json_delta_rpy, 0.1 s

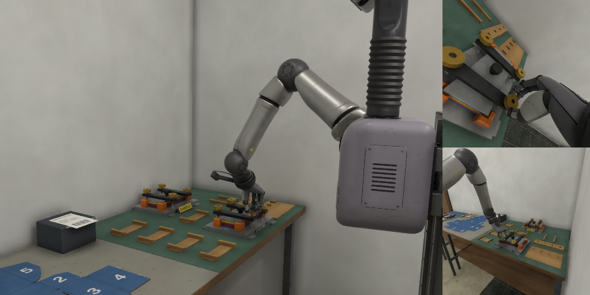R 391 -337 918, 0 0 -100, -39 -92 1, 20, tips 8 22 104, 22 55 105, 5 56 105, -8 36 47. Base. Camera 106 853 1307, 31 -94 -15, -95 -31 2

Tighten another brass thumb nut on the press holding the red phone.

{"arm": {"grip": 0.26, "thumb": {"thumb_x": 0.9, "thumb_y": -2.2, "thumb_z": 0.0}, "index": {"index_x": 0.1, "index_y": 2.1, "index_z": 0.0}, "middle": {"middle_x": 0.1, "middle_y": 2.2, "middle_z": 0.1}}}
